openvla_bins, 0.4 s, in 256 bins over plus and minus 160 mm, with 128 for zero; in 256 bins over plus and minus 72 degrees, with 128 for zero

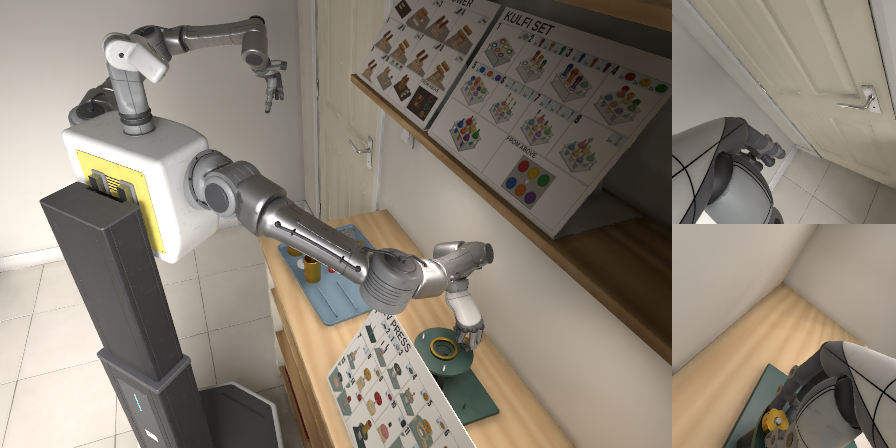R 341 307 1221, 0 80 59, 31 57 -76, 16, tips 16 33 134, 25 67 135, 5 63 134, -11 44 64. L -209 -414 1574, -1 81 59, -16 58 -80, 104, tips 9 10 133, 25 -112 135, 6 -113 135, -11 -113 131. Base. Camera 1083, 1 -81 -59

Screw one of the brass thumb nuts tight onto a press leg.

127 128 129 128 131 131 1 127 129 128 128 128 128 128 128 128 128 128 126 128 128 127 128 128 128 255 128 128 128 128 128 128 128 128 128 128 128 128 128 128 128
